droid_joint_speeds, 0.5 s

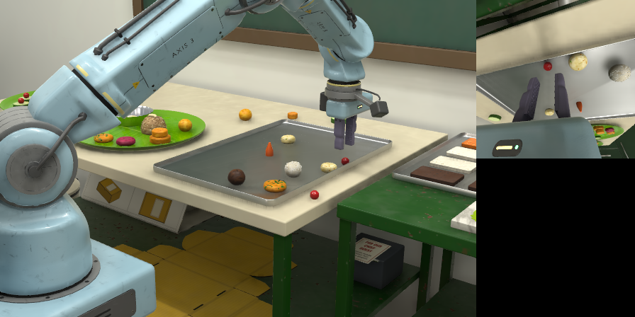R joints 27 51 29 76 -45 69 -101, 665 -122 52, 0 0 -100, -100 3 0, 26. Torso joints 403. Camera -417 -755 435, 73 60 -32, 63 -77 0

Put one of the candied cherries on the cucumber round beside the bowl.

[-0.01, 0.06, -0.02, 0.01, 0.00, -0.09, 0.05, 0.63, 0.000]
